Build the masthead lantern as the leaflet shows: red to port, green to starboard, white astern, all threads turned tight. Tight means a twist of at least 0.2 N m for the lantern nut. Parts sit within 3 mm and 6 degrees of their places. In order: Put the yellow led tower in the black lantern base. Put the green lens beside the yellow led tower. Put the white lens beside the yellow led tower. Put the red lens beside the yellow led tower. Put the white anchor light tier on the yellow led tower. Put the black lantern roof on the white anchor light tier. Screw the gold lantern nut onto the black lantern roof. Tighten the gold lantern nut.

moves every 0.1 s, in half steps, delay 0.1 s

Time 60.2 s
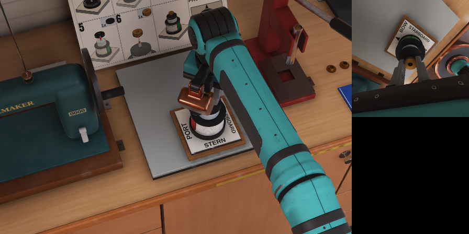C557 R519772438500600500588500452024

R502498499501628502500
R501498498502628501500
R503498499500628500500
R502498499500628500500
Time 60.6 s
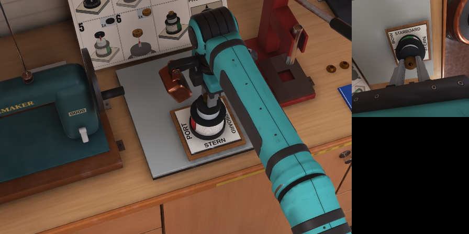C557 R519772438500600500525500403024

R502498498502628500500
R502498498502628500500
R501498497502628499500
R503498498502628499500
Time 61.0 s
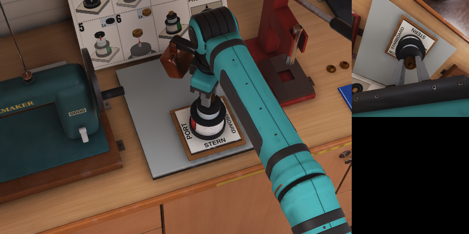C557 R519772438500600500445500416024

R503498497500628500500
R502498497500628500500
R501498496501628498500
R502498498500628498500
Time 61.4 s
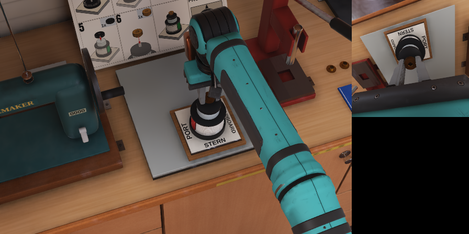C557 R519772438500600500401500484024

R502498498500628500500
R501498498500628500500
R501498497500628500500
R502498499500628500500
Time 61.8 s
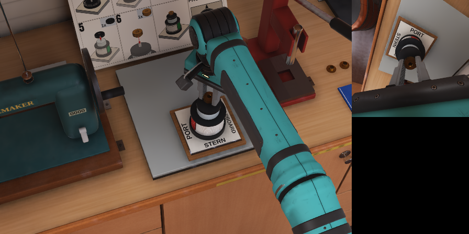C557 R519772438500600500422499562024

R501498498500628500500
R501498498500628500500
R501498498500628500500
R502498498500628500500
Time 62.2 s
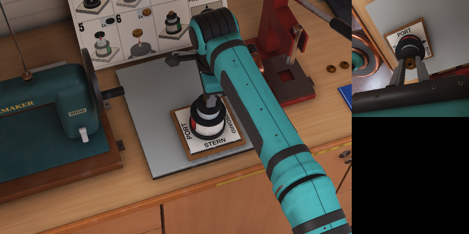C557 R519772438500600500494499600024

R502498498500626500500
R501498497500610500500
R502498499500588500500
R501498499500552500500
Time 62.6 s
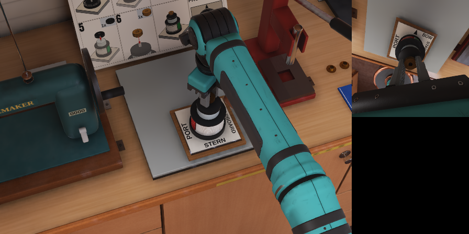C557 R519772438500600500567500574024

hold
hold
R501498498500500500500
hold
R501498498500500500511
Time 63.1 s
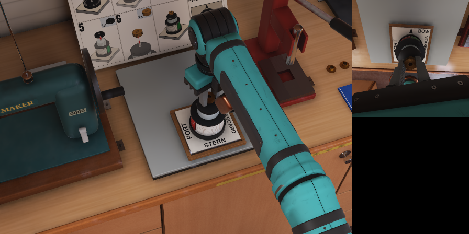C557 R519772438500600500582500557024

hold
hold
hold
R502496497500496500500
R501496498500472500500
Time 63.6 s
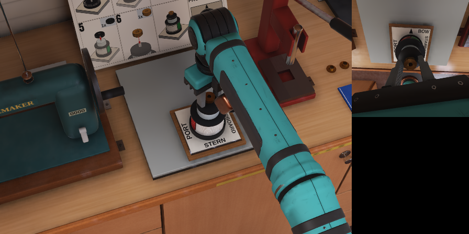C557 R519772438500600500582500557035

R501498498500444500500
R501498498500410500500
R501498499500388500500
R502496499500376500500
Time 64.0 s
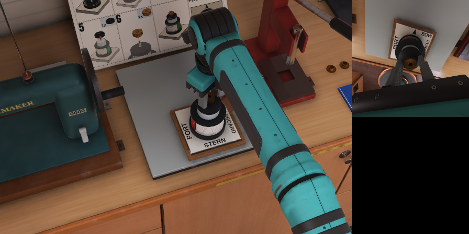C557 R519772438500600500561500580035

R501498497500372500500
R501498498500372500500
R502498496500372500500
R502498498500372500500
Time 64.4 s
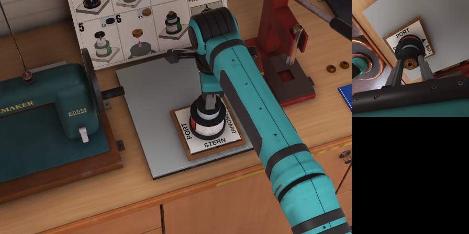C557 R519772438500600500483500599035

R501498498500372500500
R501496498500372500500
R501496499501372501500
R503496498501372502500
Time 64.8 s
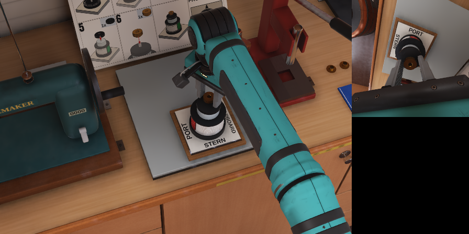C557 R519772438500600500416501554035

R501498497500372500500
R502498498500372500500
R500498498500372500500
R502498499499372502500
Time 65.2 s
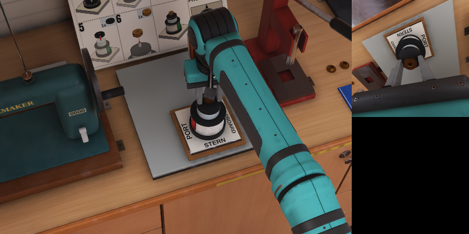C557 R519772438500600500404500474035

R501498498500372500500
R501498498500372500500
R502496499500372500500
R504496498498372501500
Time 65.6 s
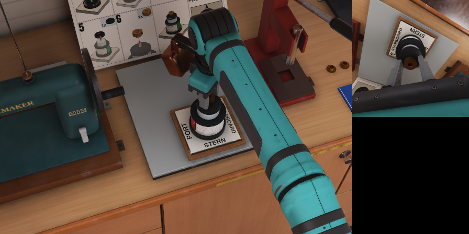C557 R519772438500600500455501411035

R501498498498372501500
R502498498500372500500
R500498498500372500500
R501496498500372500500
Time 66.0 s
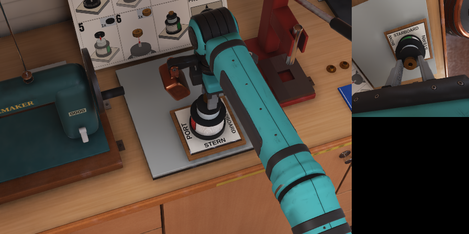C557 R519772438500600500536500407035

R501498498500376500500
R501498499500392500500
R502498499500414500500
R502498499500448500500
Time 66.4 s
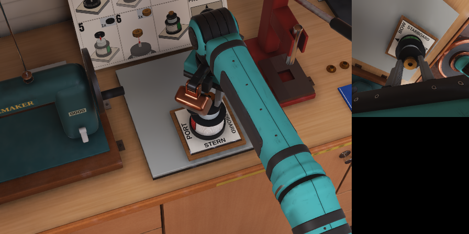C557 R519772438500600500592500460035

R501498498
hold
R502496498500500500500
hold
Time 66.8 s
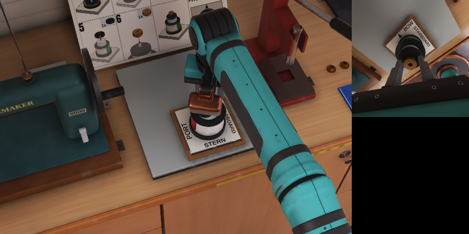C557 R519772438500600500598500482035

hold
R502498498500500500465
hold
hold
hold
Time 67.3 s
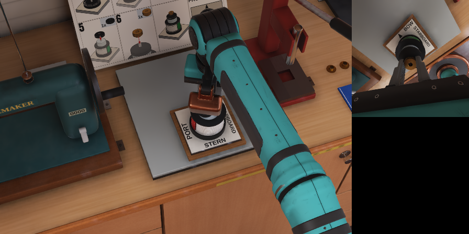C557 R519772438500600500598500482024

R502498498500504500500
R502498498500528500500
R502498498500556500500
R501498498500590500500
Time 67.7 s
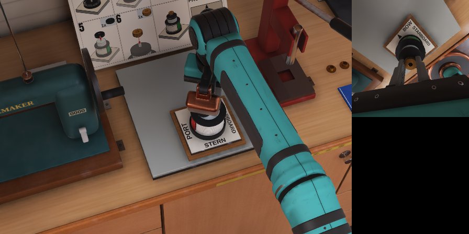C557 R519772438500600500596500472024

R501498497500612500500
R501498497500624500500
R500498497500628500500
R501498498500628500500
